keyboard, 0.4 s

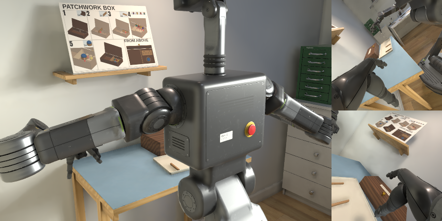R 210 405 1353, -56 81 19, -76 -59 26, 96, tips 15 -12 123, 24 104 125, 7 106 126, -10 40 66, -22 39 60. L -303 471 980, 19 97 15, -77 24 -59, 96, tips 15 12 123, 24 -106 124, 6 -106 125, -10 -40 66, -21 -39 59. Base. Camera 604, 0 26 97, 100 2 0

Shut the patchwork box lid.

esc
